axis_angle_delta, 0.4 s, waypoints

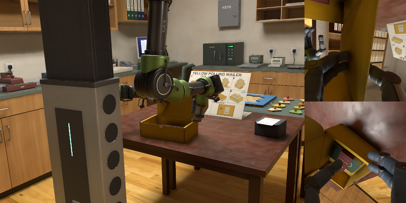R 447 -156 133, 22 42 -88, -73 -53 -43, 45, tips 0 -32 145, 12 31 147, -12 31 147. L 553 70 179, 30 -93 -21, 95 31 0, 8, tips 0 6 143, 12 -17 145, -12 -20 145. Base. Camera -783 -707 501, 82 53 -21, 53 -85 -4

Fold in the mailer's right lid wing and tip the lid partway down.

right position: 4.7 -7.2 1.0; rotation: 0.71 0.32 -0.63 33.5; gripper: 4.6; thumb: 0.0 0.0 0.0; index: 0.0 0.0 -0.1; middle: 0.0 0.0 0.0
left position: 0.0 -0.1 0.0; rotation: -0.08 0.12 0.99 0.1; gripper: 0.0; thumb: 0.0 -1.4 -0.7; index: 0.0 1.3 -0.5; middle: 0.0 1.4 -0.5
base: 0.0 0.0 0.0
